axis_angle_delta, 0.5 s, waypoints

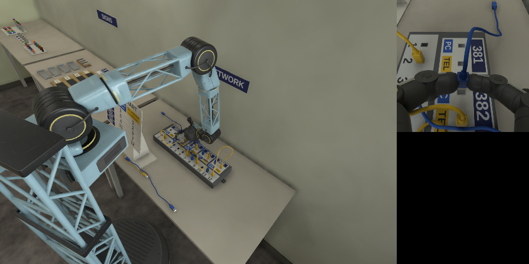R 646 -98 93, 28 80 -53, 93 -36 -4, 8, tips 0 -17 157, 30 97 176, 0 14 160, -30 95 176. Base. Camera -250 -558 1050, 68 26 -69, 41 -91 6

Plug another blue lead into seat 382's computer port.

position: 0.1 0.1 -1.3; rotation: -0.56 -0.74 -0.39 0.2; gripper: 0.0; thumb: 0.0 1.4 -0.8; index: 0.0 -0.2 0.1; middle: 0.0 -2.4 -1.6; ring: 0.0 0.1 0.0
base: 0.0 0.0 0.0
